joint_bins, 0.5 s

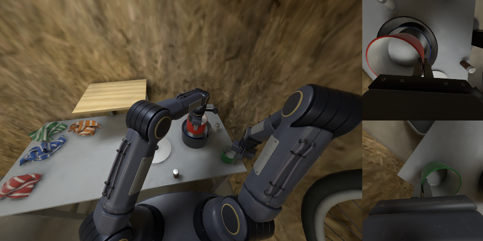R joints -1 26 -36 122 -5 27 14, 335 -362 58, 0 1 -100, 64 77 1, 4. L joints -46 61 -13 62 -4 71 115, 490 -135 170, -1 0 -100, -96 27 1, 5. Torso joints 522. Base. Head -5 48. Camera 51 -9 734, 66 -6 -75, -9 -100 0

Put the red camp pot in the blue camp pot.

128 128 128 128 128 128 128 0 129 131 128 131 128 122 128 0 128 128 128 128 128 128
